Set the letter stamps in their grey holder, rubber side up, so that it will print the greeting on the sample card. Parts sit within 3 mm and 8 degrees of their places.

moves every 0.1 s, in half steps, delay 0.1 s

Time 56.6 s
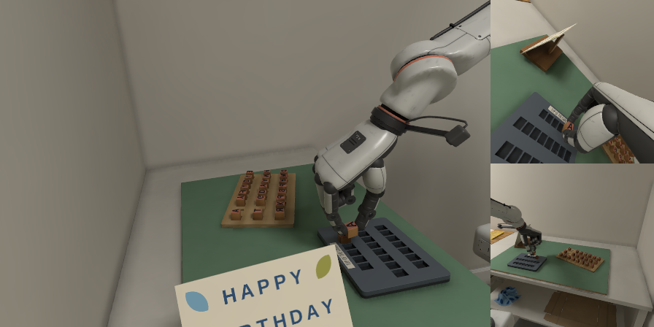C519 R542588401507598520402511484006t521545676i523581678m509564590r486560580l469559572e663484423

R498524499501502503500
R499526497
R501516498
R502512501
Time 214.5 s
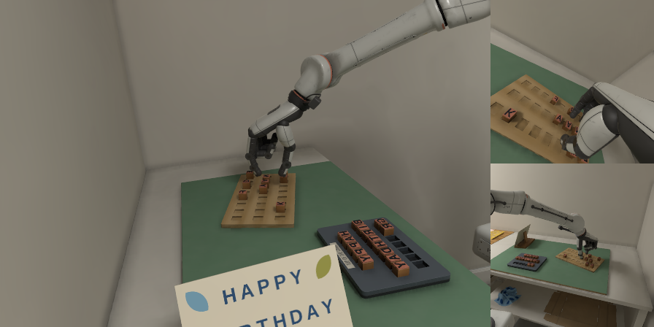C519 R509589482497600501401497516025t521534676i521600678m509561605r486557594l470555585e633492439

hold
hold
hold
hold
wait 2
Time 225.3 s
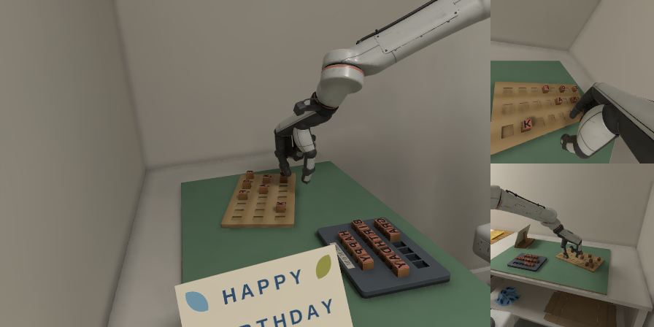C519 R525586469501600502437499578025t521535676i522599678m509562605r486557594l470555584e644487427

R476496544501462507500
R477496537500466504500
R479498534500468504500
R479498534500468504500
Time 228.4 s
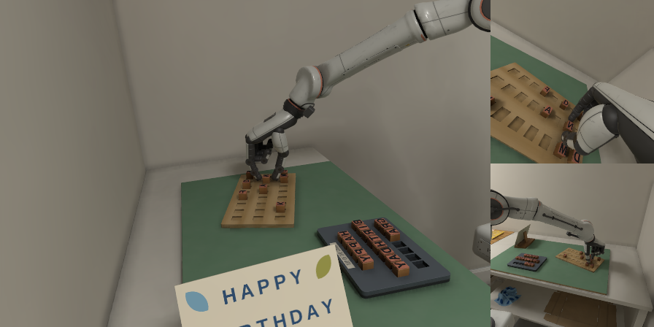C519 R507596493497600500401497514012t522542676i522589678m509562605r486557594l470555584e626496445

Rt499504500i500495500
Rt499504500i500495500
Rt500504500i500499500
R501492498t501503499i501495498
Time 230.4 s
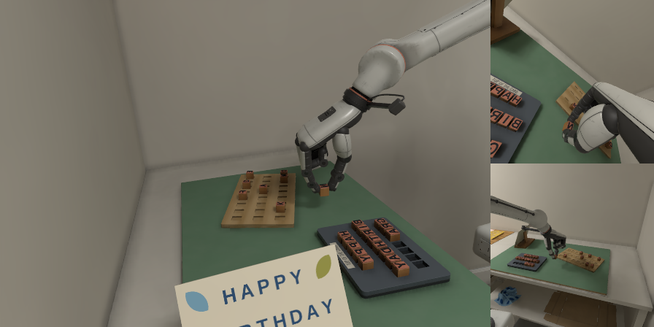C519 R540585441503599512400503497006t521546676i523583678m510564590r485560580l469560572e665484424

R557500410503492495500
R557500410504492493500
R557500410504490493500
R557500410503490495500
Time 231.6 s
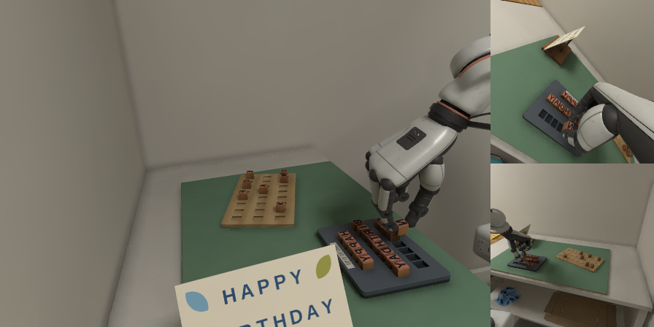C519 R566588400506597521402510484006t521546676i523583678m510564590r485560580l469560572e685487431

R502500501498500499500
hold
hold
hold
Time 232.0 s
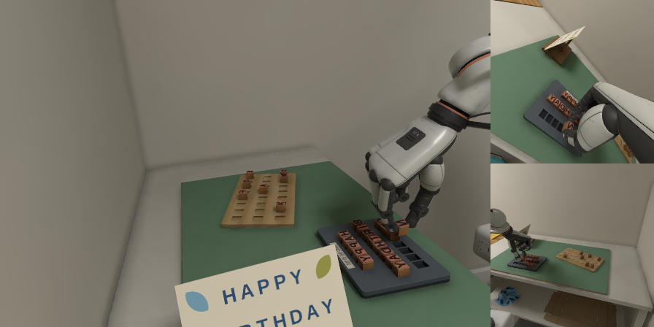C519 R566588400507598521402510484006t521546676i523583678m510564590r485560580l469560572e685487431

Rt503518495m500500499r500501499
R499500502
R496500503
hold
hold
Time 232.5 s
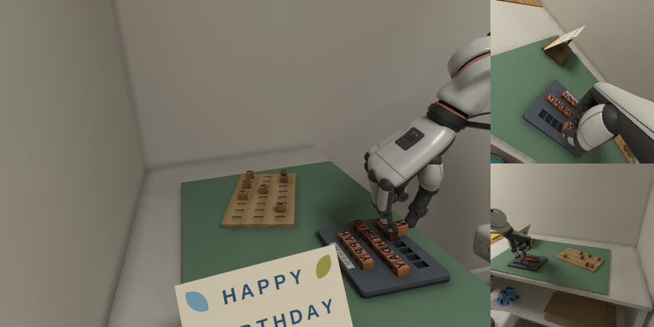C519 R565588400507598521402510484006t522546676i523583678m510564589r486561579l469560572e684487431

hold
R498512499503502499500
R497524498505502496500
R497526498
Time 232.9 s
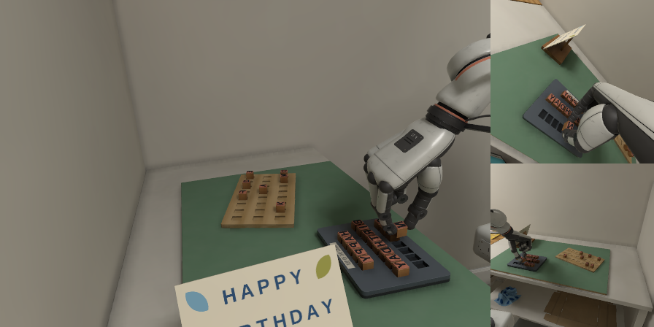C519 R565590400508597522402511485006t522546676i523583678m510564589r486561579l469560572e683487431

R498516499
R502512501
R500508500
R497506496
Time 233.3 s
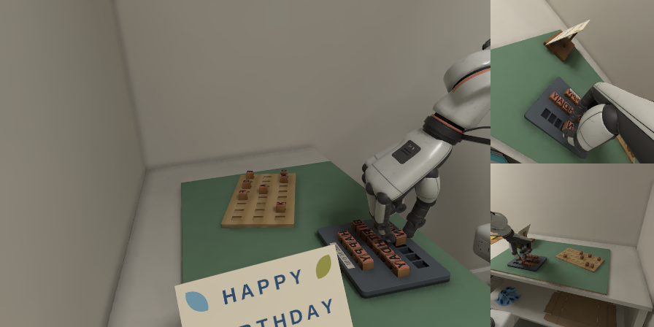C519 R565594400509597523402513485006t522546676i523583678m510564589r486561579l469560572e680486430

R497504494497502501500
R499504502485500506500
R501502510473500512500
R503502515470500513500
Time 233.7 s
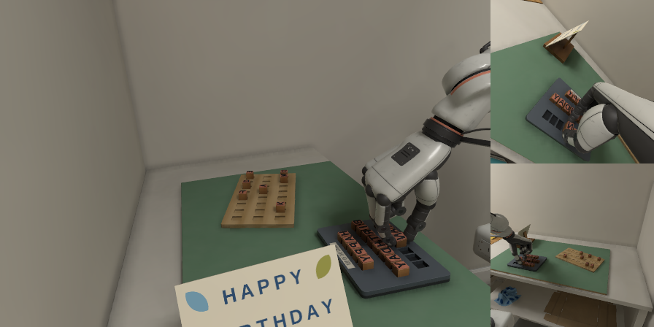C519 R565595399507598516402509484006t522545677i523582678m510564589r486561579l469560572e680486429

R502502513475500509500
R502502513476502507500
R500502512485502506500
hold
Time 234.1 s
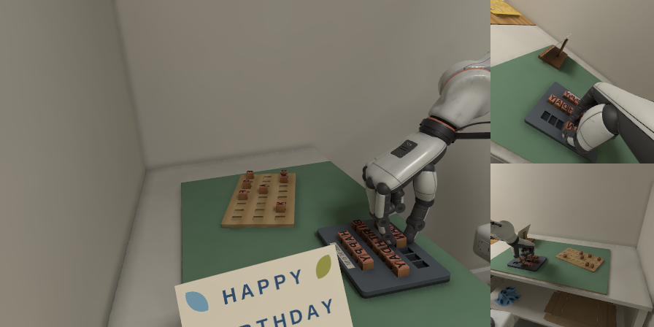C519 R565596400501600498401501484006t522545677i523582678m510564589r486561579l469560572e689488428

R499500502502500501500
hold
hold
R502500501t502517495i502487495
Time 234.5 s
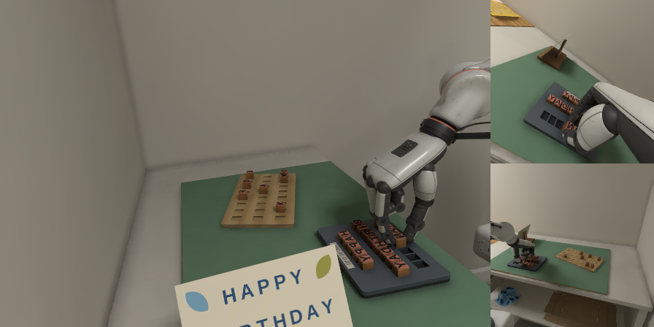C519 R565596401500600497401499484006t523545677i523582678m510564589r486561579l469560572e690488428

R503502499t501507498i501494498
Rt500499500i500501500
R502500501t500498500
R502498501t500498500i500501500
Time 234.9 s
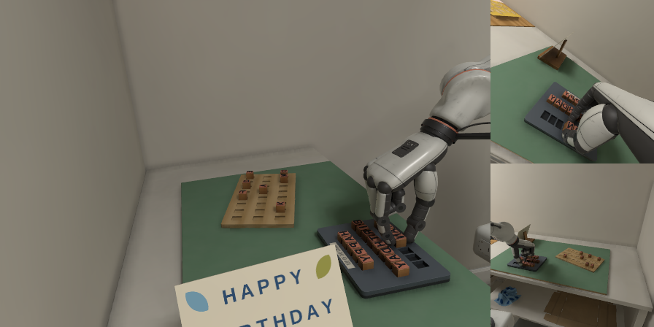C519 R565596401499600497401499484008t523545677i523584678m510564589r486561579l469560572e690488428

R502494501t500497500i500501500
R504484500t500496500i499505500m500500501r500500501l500500501
R503472502t500491500i499512500m500500503r500496504l500499502
R499472511t500491500i499513500m499498510r500497509l501497507
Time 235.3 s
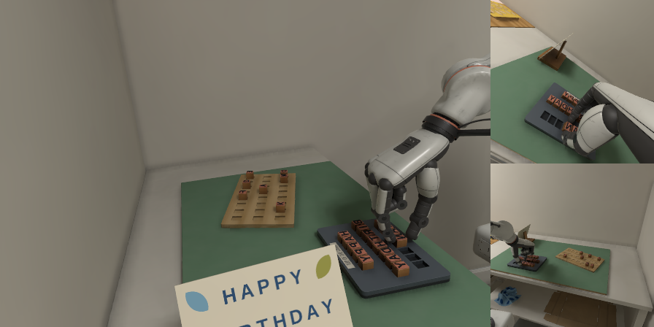C519 R566593401499600497401499484013t522541677i522587678m510564589r486560580l469560572e691489428

R491478525500502500500t499495500i499510500m499499506r500498506l502495507
R479478550500504500500m499499510r500500504l501498507
R464472576502508501500m500500508r500500503l500500504
R457480593502508501500l500501504
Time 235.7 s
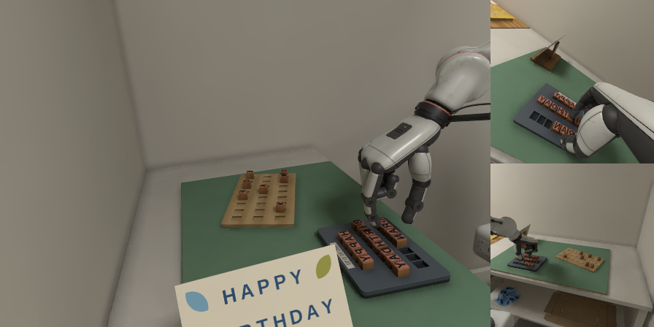C519 R564589406499600497401499486025t522534677i522599678m509562598r486557587l470555580e693489426

R456492599503508499500r500500503
R457500602503510499500m500500502r500500503l501500502
R455500601502510501500r500500503
R456502604503510502500r500500503
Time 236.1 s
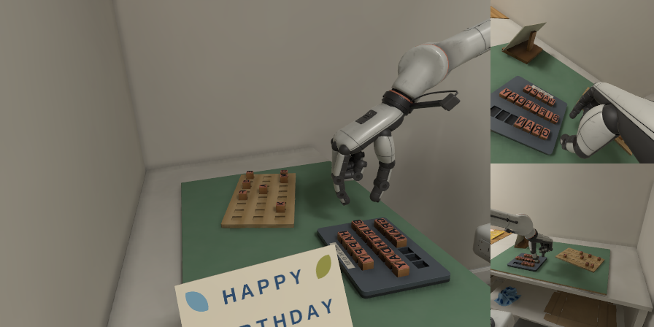C519 R554586429499600497400499493025t521534677i521599678m509562605r486557591l470556584e684487420

R457502602503510502500
R456502599503510502500
R454500603503510502500
R455500601503510502500
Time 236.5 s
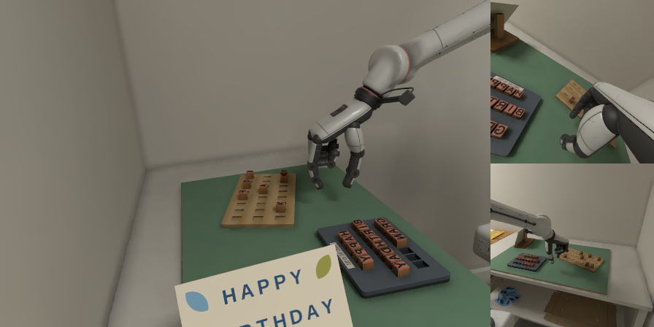C519 R544586451498600497400498499025t521534677i521599678m509562605r486557594l470556584e669485422

R456500599503510502500
R457500598503510502500
R456500599503510502500
R457500598503510502500
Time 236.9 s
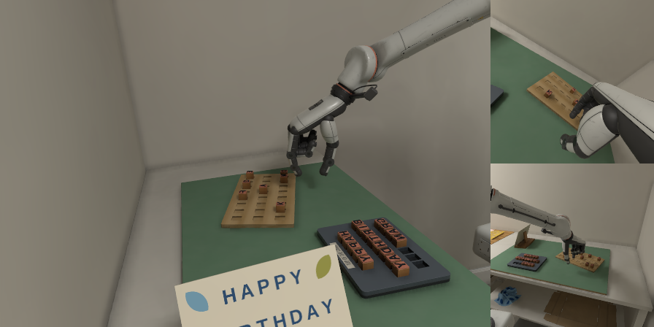C519 R536586470498600498400498505025t521534677i521599678m509562605r486557594l470556584e655485429

R458502596505510503500
R461508591505508503500
R467514576503508502500
R477516549
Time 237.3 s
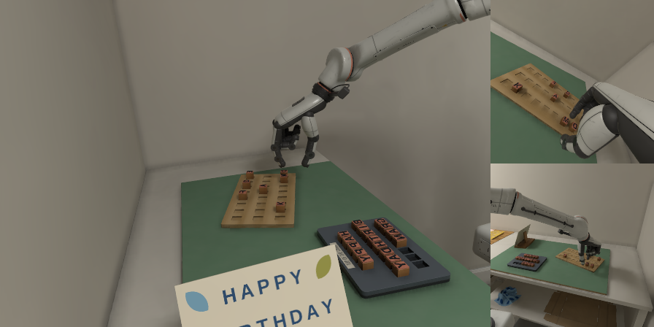C519 R527587491497600499401497511025t521534677i521599678m509562605r486557594l470556584e643488438

R488512521
R497506505
hold
hold
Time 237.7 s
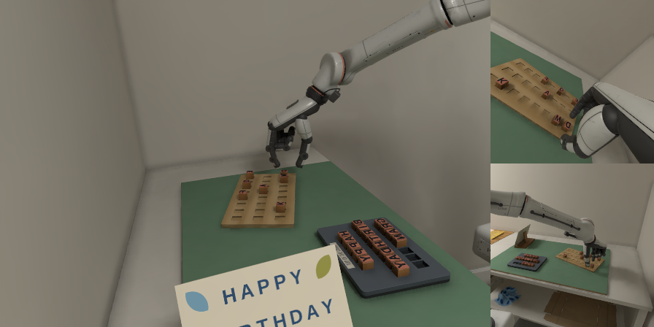C519 R524590498497600500401497514025t521534677i521599678m509562605r486557594l470556584e638491442

hold
R501500498
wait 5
R504496497
hold
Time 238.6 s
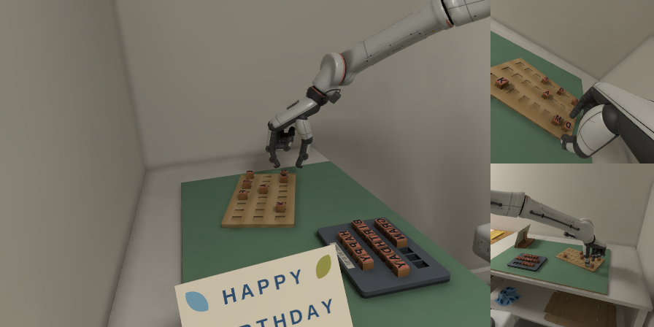C519 R524590498496600500401496514025t521534677i521599678m509562605r486557594l470556584e638490442

hold
hold
R491508504500502500500t500505500i500494500
R482518508
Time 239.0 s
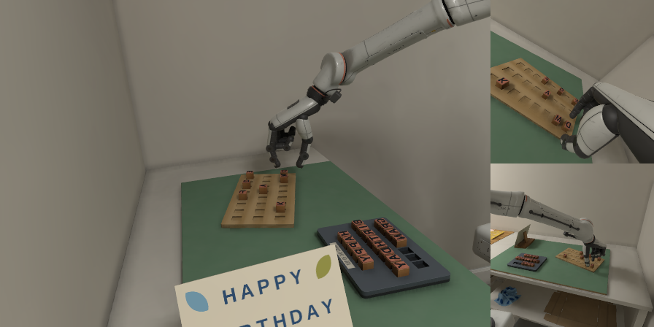C519 R524590498496600500401496514025t521534677i521599678m509562605r486557594l470556584e638490442

R484526507500502500500t500505500i500494500
R491524504t500504500i500494500
R497518501t500504500i500494500
R498510499t500504500i500494500
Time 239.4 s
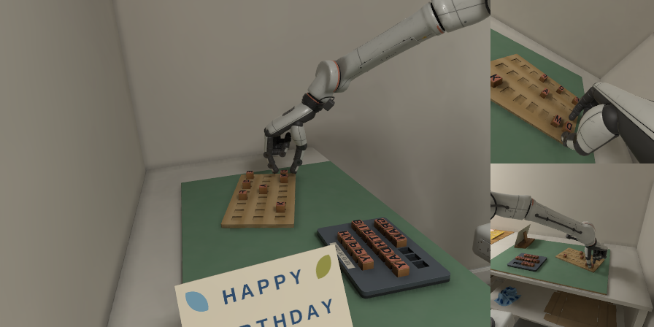C519 R521595500497600500401497515015t522540677i522592678m509562605r486557594l470556584e635492444

R500504500t500504500i501494500
Rt500504500i501494500
Rt500505500i501494500
Rt500505500i500496500
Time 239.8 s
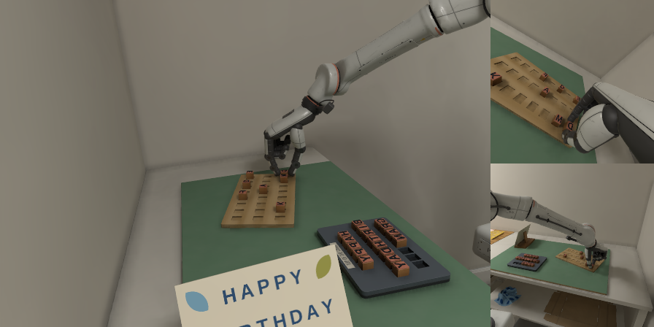C519 R520596500497600500401497515007t522545677i523585679m509562605r486557594l470556584e634493445

Rt500506498i501493497m500500499r500500499
Rt501513496i502486495m500500495r500500496l500500496
R501492498t501519494i503480493l501500496
R502480497i503482494m500500495r500500496l501501496
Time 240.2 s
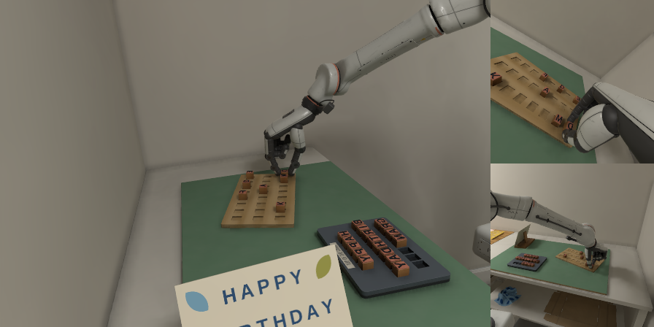C519 R520596500497600500401497515005t522546677i523583678m509562603r486557591l470556582e634493445

R505462491t502519494i503482494m500500495r500500496l501501496
R511450481501498498500r500500496
R522456453504496497500m500500496r500501496l500501497
R532470426504494497500m500500496r500501496l500501497
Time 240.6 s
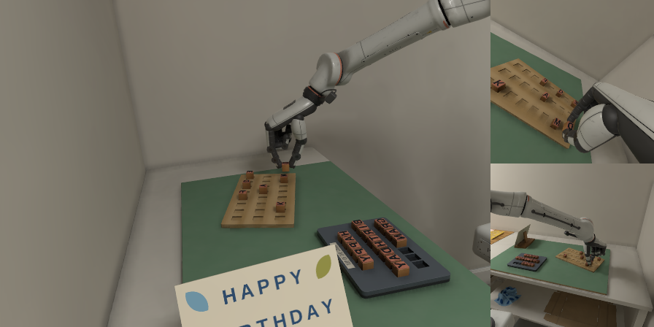C519 R522588497497600501401497514004t521546676i523583678m509562597r486557586l470557578e637491442

R541486406505492496500
R543494402503490495500m500500496r499501496l500501497
R544500401503490495500m500500496l500501497
R545500399504490493500
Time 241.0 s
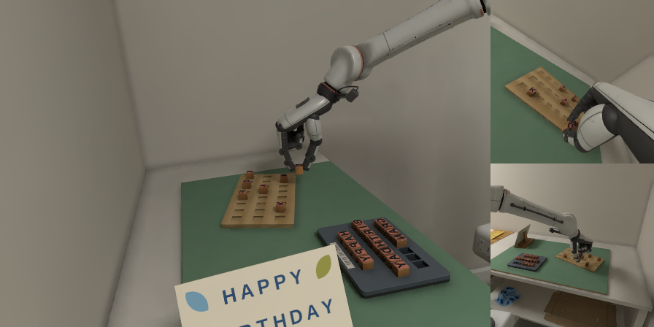C519 R530585478499600505400498509005t521546676i523583678m509562593r486558582l469558574e648486433

R545500399504490493500m500501497r500502498
R544498401503492495500
R544500401503492495500
R544500401503490495500
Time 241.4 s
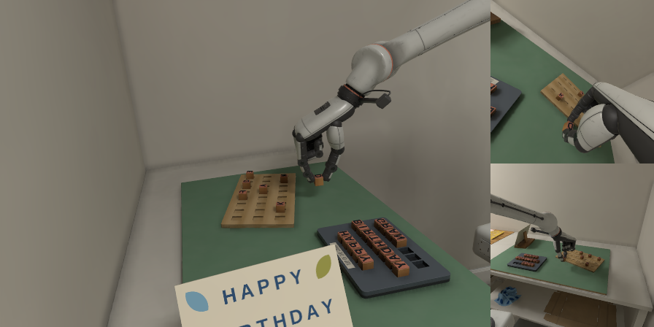C519 R538586459501600508400501503005t521547676i523583678m509563589r486560580l469559572e662484425

R544500401503490495500
R543500398503490495500
R541500402503490495500
R543500402501492494500
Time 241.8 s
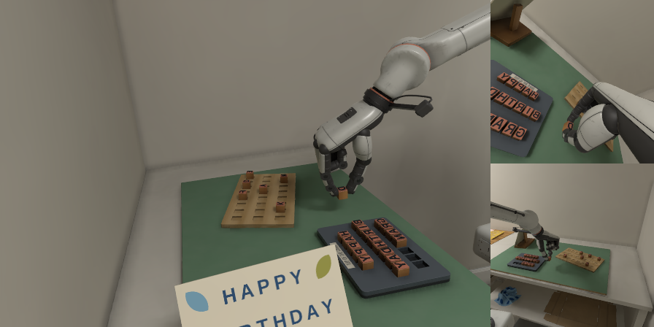C519 R548585435503599514400504495005t521547676i523583678m509563589r486560580l469559572e675485422

R544500401501492494500
R546502397503490495500
R544502401503490495500
R544502401503490495500
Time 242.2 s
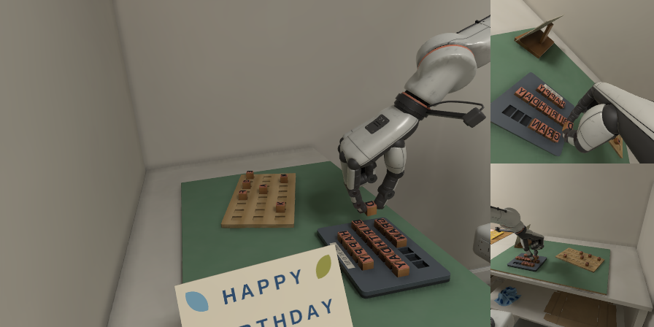C519 R557586417505598517401506490005t521547676i523583678m509563589r486560580l469559572e683487426

R538506411503492495500
R534512423501494494500
R521514450500496496500
R511510476
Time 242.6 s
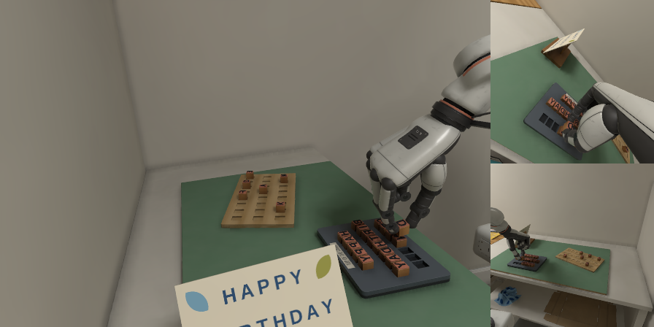C519 R565587396506597522402509485005t522547676i523583678m509563589r486560580l469559572e683487432

R504506493
hold
Rt503519494m500501500r499501499
R500498500498498499500
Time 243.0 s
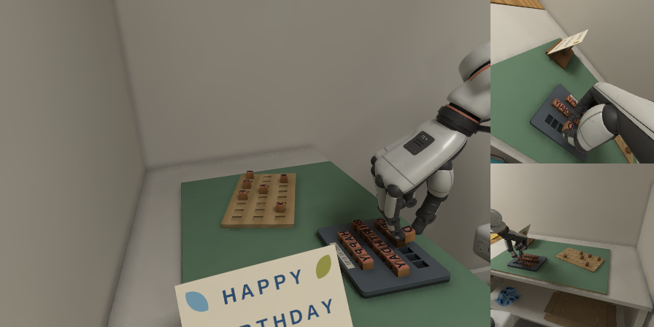C519 R566588395506598521402510484005t522547676i523583678m509563589r486560580l469559572e682487432

hold
hold
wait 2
R499500502
R498502503
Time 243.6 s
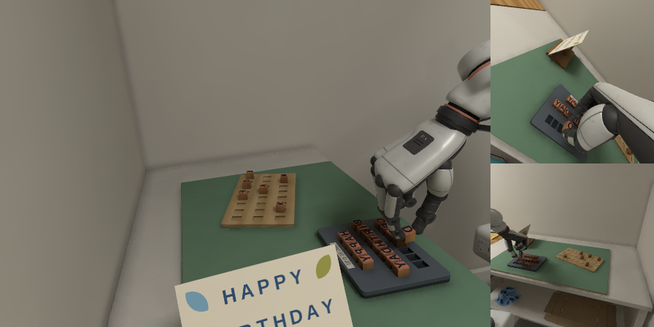C519 R566588394507598521402510483005t522547676i523583678m509564589r485561579l469559572e682487432

hold
hold
hold
R502512501502502501500
R503522499503504502500
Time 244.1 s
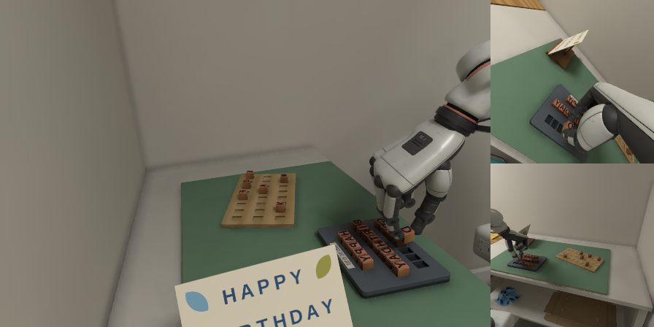C519 R566588395507598521402510483005t522547676i523583678m509564589r485561579l469559572e682487432

R503524499503504502500
R500516500
R500512500
R500508500
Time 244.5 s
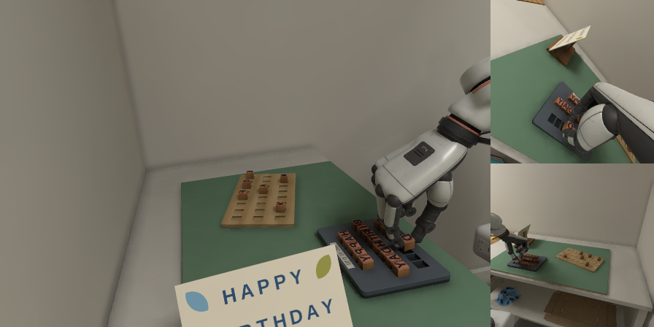C519 R566593395506597523401510486005t522547676i523583678m509564589r485561579l469559572e680486431

R497506496
R496504495496500503500
R499504502485500506500
R503504511474500510500
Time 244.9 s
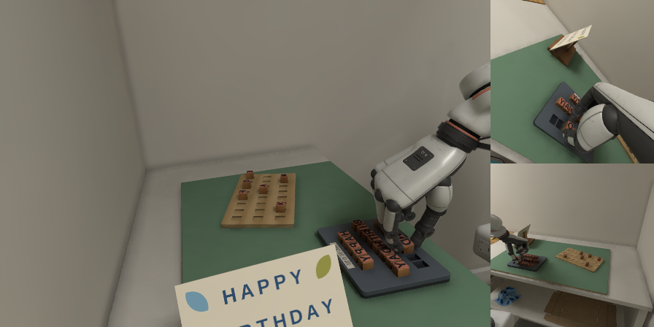C519 R566595394506597522401509486006t522546676i523583678m509564589r485561579l469559572e679486431

R504504514470500513500
R504502514472500510500
R502502513476500507500
R500502509487500507500
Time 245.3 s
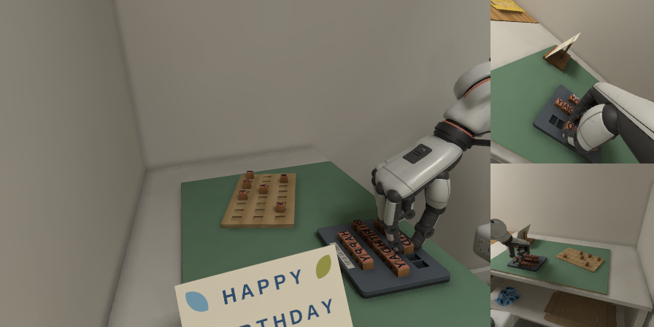C519 R566595395499600502401499485006t522546676i523583678m509564589r485561579l469559572e689488431

R502500505t504519494
R501500503502500501500
hold
hold
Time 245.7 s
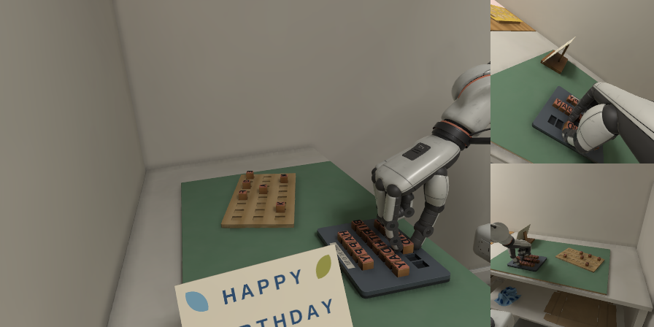C519 R566595396496600497401495485006t523546676i523583678m509564589r485561579l469559572e692489430

R500502500t502515496i502485495
R501504498t501506499i501494499
R500502500t500499500i500501500
Ri500501500
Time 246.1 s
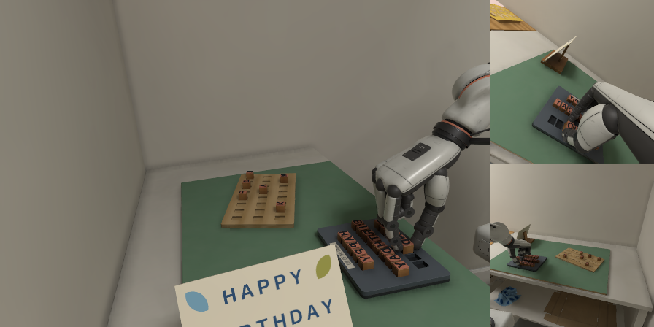C519 R566595395496600497401495485006t523546676i523583679m509564589r485561579l469559572e692489431

R502500501t501498500i500501499
R502496501t501497500i500502499
R504484500t500494500i499505499m500499502r500499501l500499501
R503474502t499489500i498513500m500497505r500500505l501498505
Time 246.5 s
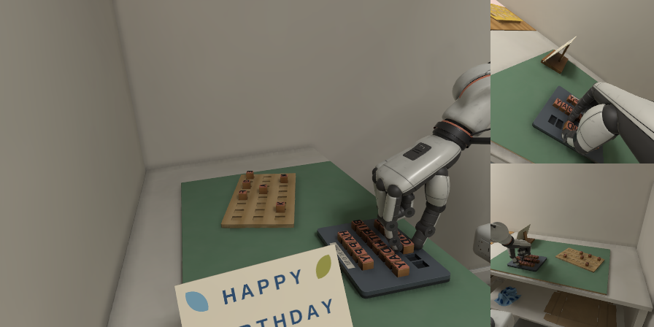C519 R567595395496600497401495485010t523544677i523585678m509564589r485561579l469559572e692489431

R498474508500502500500i498513500m500496508r500498505l500498504
R488478518t499495500i499508500m500499509r500497509l501498508
R470476538501504498500t499499500m500500506r500499506l500499505
R453472561501506498500m500500504r500500505l501500504
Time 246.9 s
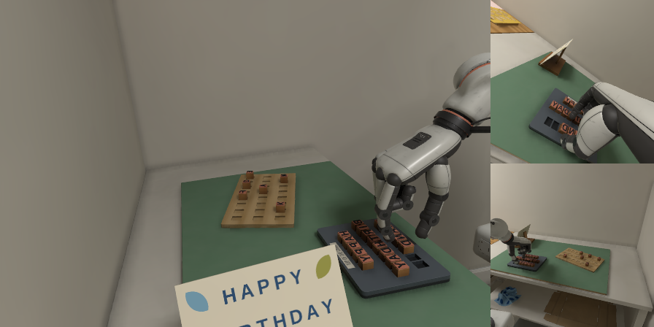C519 R566590397496600497401495486024t522534677i522599678m509561597r485558585l469557577e695490431

R442480575502508501500m499500503r500500503l501500502
R439492581502510501500m499500503r500500503l501499503
R436498583502510501500m500500503r500500503l501500502
R436500583502510501500m500500503r500500502l501500502
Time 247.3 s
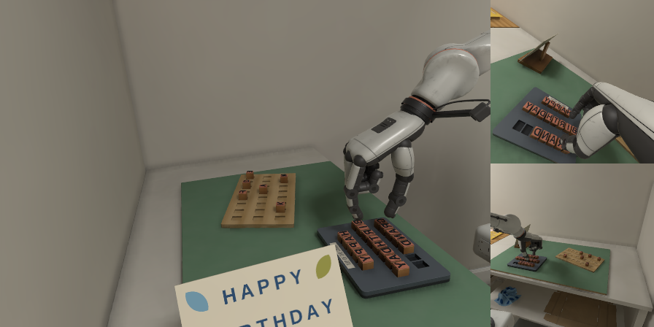C519 R555586412496600497400496491025t521534677i522599678m509561602r486558591l469556582e686487424

R438500582503510502500m500501503
R438500582503510502500r500499501
R436500583503510502500
R438500582503510502500
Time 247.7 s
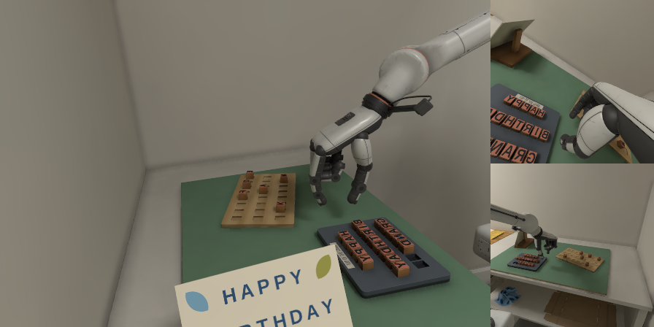C519 R543586427496600498400496497025t521534677i522599678m509561604r486558593l470556584e671485423

R437500584503510502500
R436500581503510502500
R436500581503510502500
R436498581503508502500
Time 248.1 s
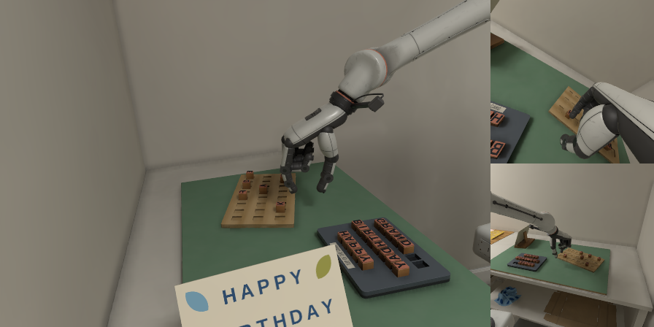C519 R528586447497600499400497504025t521534677i522599678m509561605r486557594l470556584e656485426

R437498580502508501500
R437500580502510501500
R445508570503510502500
R455516557503508502500
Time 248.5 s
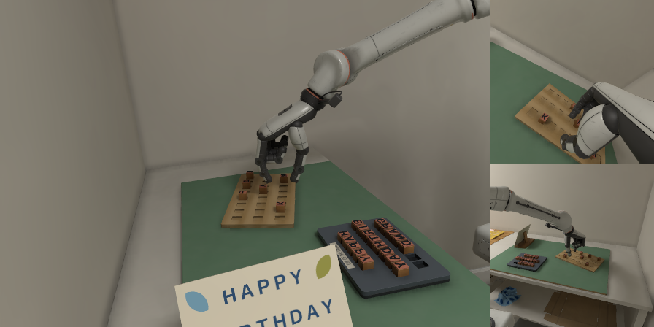C519 R514586465498600499401498511025t521534677i522599678m509562605r486557594l470556584e640488433

R471516536
R490512515503502504500
R498504503
hold
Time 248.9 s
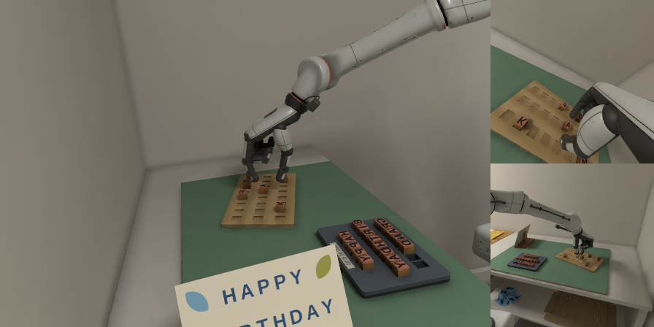C519 R507589474498600500401498514025t521534677i522599678m509562605r486557594l470556584e632491437

hold
hold
hold
hold
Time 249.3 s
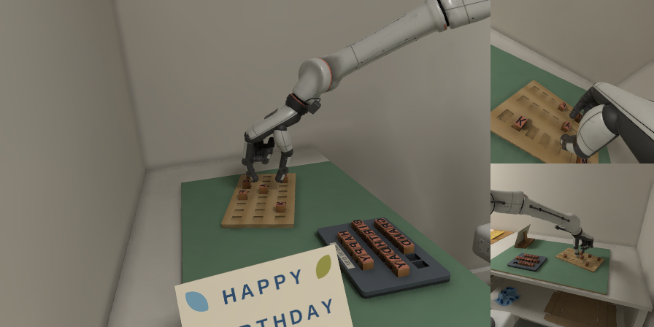C519 R507590474496600501401496514025t521534677i522599678m509562605r486557594l470556584e632491437

hold
R504496497
hold
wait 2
R494508503t500503500i500498500
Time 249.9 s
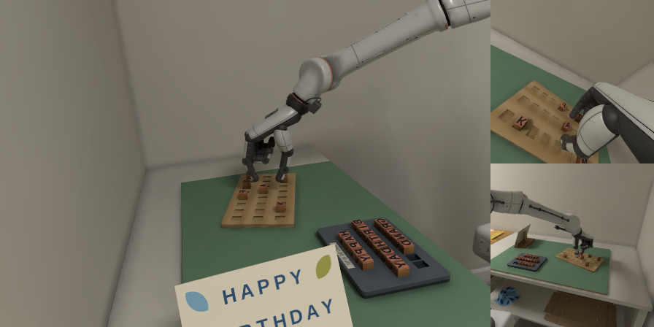C519 R507589474496600501401496514025t521534677i522599678m509562605r486557594l470556584e633491437

R484518507500498500500t500505500i500496500
R486524508
R492524507t500504500i500496500
R496518503t500504500i500495500
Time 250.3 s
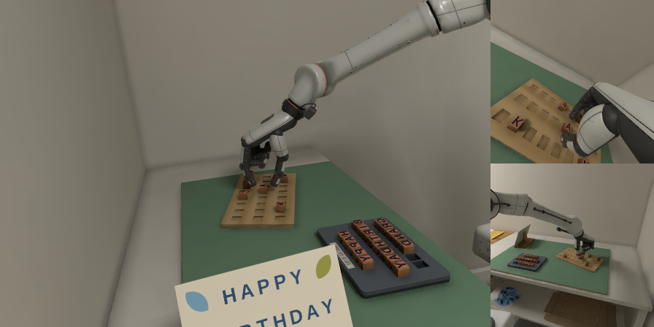C519 R504594475497600501401497513019t522538677i522596678m509562605r486557594l470556584e629493438

R500510500
R503504499t500504500i500495500
Rt500504500i500495500
Ri500495500
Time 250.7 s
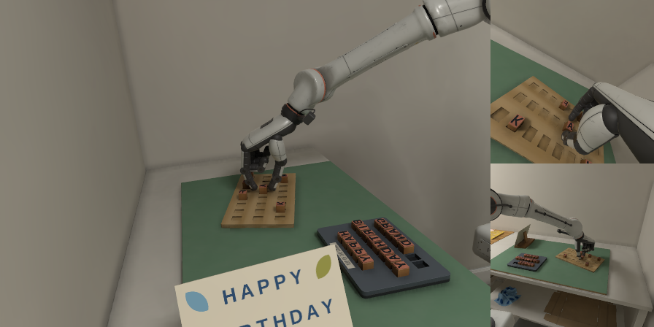C519 R504596476497600501401497513012t522543677i522591678m509562605r486557594l470556584e628494439

Rt500504500i500495500
Rt499504500i500495500
Rt499504500i500495500
R501490498t500503499i500496499
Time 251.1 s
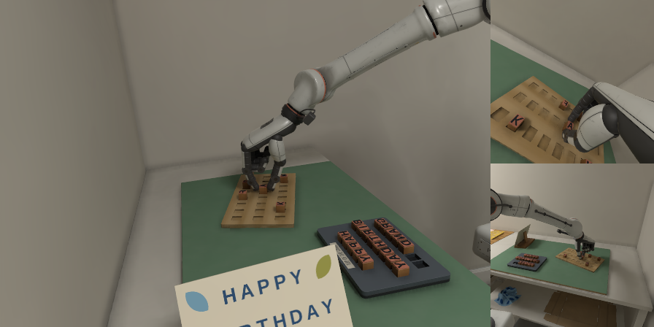C519 R504596476496600501401496513006t522546677i522586679m509562605r486557594l470556584e628494439

R503480499t501510497i501490496m500500497r500501497l500500497
R508460490t502517495i503483494m500499495r500500496l501500496
R516450479501498498500t502518494i503483494m500500495r500500496
R534456455504496497500t502519494i503482494m500500495r500500496l501501496
